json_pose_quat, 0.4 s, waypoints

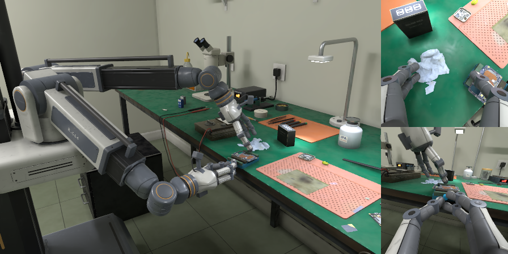R 472 -481 8, 98 21 0, 20 -97 16, 0, tips 0 -8 145, 12 11 147, -12 3 144. L 604 -414 37, 41 -34 -85, -67 -75 -3, 98, tips 0 59 145, 12 -56 147, -12 -56 147. Camera 17 -1100 409, 44 83 -34, 88 -48 -4
{"right": {"position": [0.472, -0.481, 0.008], "rotation": [0.018, -0.694, -0.128, -0.708], "gripper": 0.000, "thumb": [0.000, -0.008, 0.145], "index": [0.012, 0.011, 0.147], "middle": [-0.012, 0.003, 0.144]}, "left": {"position": [0.604, -0.414, 0.037], "rotation": [0.086, 0.897, -0.347, 0.261], "gripper": 0.098, "thumb": [0.000, 0.059, 0.145], "index": [0.012, -0.056, 0.147], "middle": [-0.012, -0.056, 0.147]}}

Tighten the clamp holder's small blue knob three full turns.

{"right": {"position": [0.470, -0.477, 0.008], "rotation": [0.349, -0.675, 0.213, -0.615], "thumb": [0.000, 0.001, 0.141], "index": [0.012, 0.001, 0.144], "middle": [-0.012, 0.002, 0.144]}, "left": {"position": [0.604, -0.414, 0.032], "rotation": [0.077, 0.896, -0.350, 0.261], "gripper": 0.097, "thumb": [0.000, 0.057, 0.146], "index": [0.012, -0.057, 0.147], "middle": [-0.012, -0.057, 0.147]}}
